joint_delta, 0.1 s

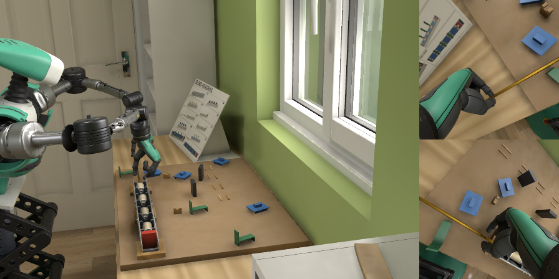R joints 115 31 -98 103 89 -82 72, 488 -32 54, -49 1 -87, 87 0 -49, 11, tips 14 29 124, 16 66 125, 7 43 74, -10 41 65, -22 39 60. L joints 127 58 -112 112 92 -77 55, 484 203 48, -50 -3 -86, -86 -3 50, 0, tips 15 -38 124, 16 -54 126, 7 -45 62, -10 -43 56, -22 -42 51. Torso joints 119. Base. Camera 435 -1712 686, 17 94 -30, 98 -19 -4

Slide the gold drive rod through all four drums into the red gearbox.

R522493502478524490482501t500500500i500500500m500500500r500500500l500500500 L501499501500501499501500t500492497i501509497m500500500r500501500l500500500
